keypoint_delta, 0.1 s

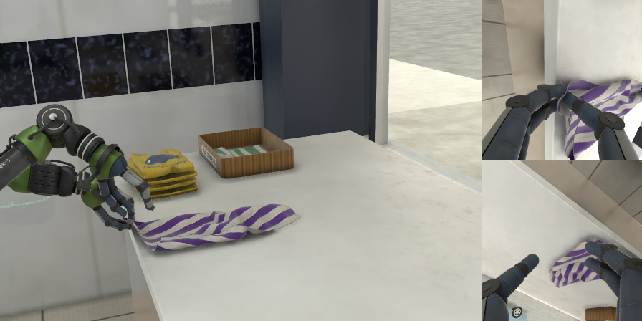R -251 482 1228, 42 90 13, -78 29 56, 60, tips 0 -39 146, 12 38 146, -12 38 146. L -326 619 1467, 55 82 15, 79 -57 22, 0, tips 0 8 146, 12 -4 147, -12 -5 147. Base. Camera 644, -2 30 95, 100 5 0

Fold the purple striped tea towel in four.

R500500500504499497497502502t500500500i500500500m500500500 L508471501491507497490505497t500492497i500507497m500505498 B500500500
